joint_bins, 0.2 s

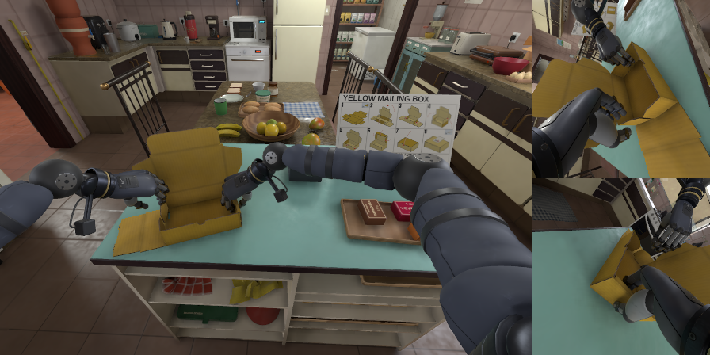R joints 80 38 -92 83 108 -44 -61, 600 -87 30, 26 6 -96, 0 100 6, 3, tips 14 36 123, 24 55 125, 6 55 125, -10 43 56, -22 42 51. L joints 71 43 -69 90 86 -53 -48, 628 136 94, 40 1 -92, -15 99 -5, 24, tips 15 -28 124, 21 -67 126, 4 -67 125, -12 -67 121, -28 -69 109. Torso joints 654. Base. Head -19 40. Camera 129 -27 535, 73 -25 -64, -32 -95 0

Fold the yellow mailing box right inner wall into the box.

128 128 128 128 128 128 128 0 128 128 128 128 128 128 128 128 128 128 128 128 128 128 128 139 124 124 111 144 110 159 65 128 128 128 128 128 128 128 128 128 128 128 128 128 128 128 128 128 128 128 128 128
